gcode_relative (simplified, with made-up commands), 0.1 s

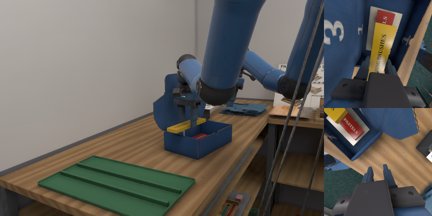R 501 -338 147, 16 15 -98, 90 -44 8, 30. L 497 -68 111, 0 1 -100, -99 -11 0, 44. Base. Camera -187 681 394, 72 -66 -21, -68 -74 -3

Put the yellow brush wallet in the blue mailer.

T2 G91 G1 X1.4 Y-18.3 Z-0.3 A0.0 B0.0 C0.0 S40.9
